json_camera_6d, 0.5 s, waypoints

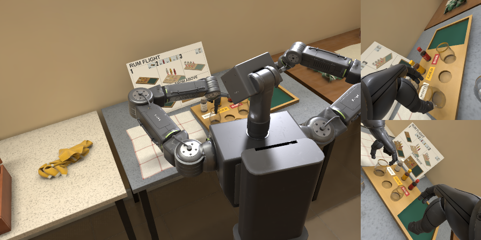R 404 -167 1385, 9 77 64, -65 -44 62, 53, tips 13 6 104, 20 72 105, 5 72 105, -9 34 56, -18 33 50. L 168 -59 1421, 9 77 63, -18 64 -75, 52, tips 12 -7 105, 20 -72 105, 5 -72 105, -8 -35 52, -18 -32 48. Base. Camera 991, -9 -77 -64
{"right": {"position": [0.404, -0.167, 1.385], "rotation": [-0.756, 0.468, -0.457, -0.648, -0.440, 0.622], "gripper": 0.053, "thumb": [0.013, 0.006, 0.104], "index": [0.020, 0.072, 0.105], "middle": [0.005, 0.072, 0.105], "ring": [-0.009, 0.034, 0.056], "little": [-0.018, 0.033, 0.050]}, "left": {"position": [0.168, -0.059, 1.421], "rotation": [0.980, 0.041, -0.195, -0.176, 0.640, -0.748], "gripper": 0.052, "thumb": [0.012, -0.007, 0.105], "index": [0.020, -0.072, 0.105], "middle": [0.005, -0.072, 0.105], "ring": [-0.008, -0.035, 0.052], "little": [-0.018, -0.032, 0.048]}, "base": [0.000, 0.000, 0.000]}

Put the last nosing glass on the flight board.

{"right": {"position": [0.404, -0.167, 1.385], "rotation": [-0.756, 0.467, -0.457, -0.648, -0.441, 0.621], "gripper": 0.054, "thumb": [0.013, 0.006, 0.104], "index": [0.020, 0.072, 0.105], "middle": [0.005, 0.072, 0.105], "ring": [-0.009, 0.034, 0.055], "little": [-0.018, 0.033, 0.049]}, "left": {"position": [0.254, -0.030, 1.355], "rotation": [0.944, 0.138, -0.298, -0.317, 0.622, -0.716], "gripper": 0.055, "thumb": [0.012, -0.006, 0.105], "index": [0.020, -0.073, 0.105], "middle": [0.005, -0.073, 0.105], "ring": [-0.008, -0.034, 0.054], "little": [-0.018, -0.032, 0.049]}, "base": [0.000, 0.000, 0.000]}
